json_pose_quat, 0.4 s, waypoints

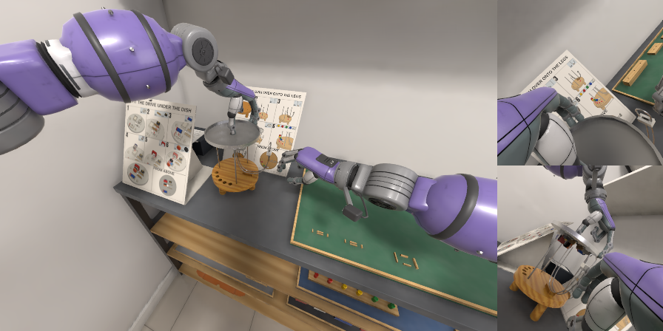R 535 -108 113, 44 43 -79, 57 55 62, 26, tips 15 26 124, 24 67 125, 6 68 125, -10 40 66. L 636 14 213, 4 -3 -100, -74 67 -5, 69, tips 15 -5 125, 24 -88 125, 6 -89 125, -10 -43 57. Base. Head 0 39. Camera 186 0 426, 78 0 -63, 0 -100 0
{"right": {"position": [0.535, -0.108, 0.113], "rotation": [0.127, 0.369, 0.870, 0.301], "gripper": 0.026, "thumb": [0.015, 0.026, 0.124], "index": [0.024, 0.067, 0.125], "middle": [0.006, 0.068, 0.125], "ring": [-0.010, 0.040, 0.066]}, "left": {"position": [0.636, 0.014, 0.213], "rotation": [0.012, -0.404, 0.914, -0.021], "gripper": 0.069, "thumb": [0.015, -0.005, 0.125], "index": [0.024, -0.088, 0.125], "middle": [0.006, -0.089, 0.125], "ring": [-0.010, -0.043, 0.057]}, "base": [0.000, 0.000, 0.000], "head": [-0.001, 0.681]}

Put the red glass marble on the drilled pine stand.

{"right": {"ring": [-0.010, 0.040, 0.067]}, "left": {"position": [0.636, 0.014, 0.227], "ring": [-0.010, -0.041, 0.064]}, "head": [0.001, 0.681]}
